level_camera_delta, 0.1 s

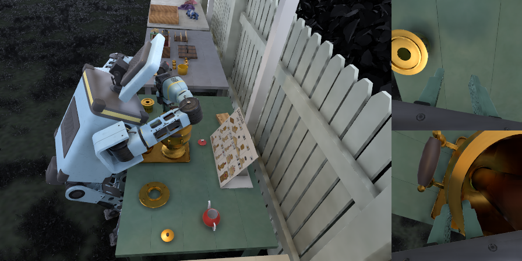R -89 896 1141, 8 100 -2, 64 -6 -77, 18. L -144 1003 1464, 0 100 0, 99 0 -17, 40. Base. Camera 1155, 6 67 74, 100 -9 0

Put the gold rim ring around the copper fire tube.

R500501500501500501511 L500500500 B500500500
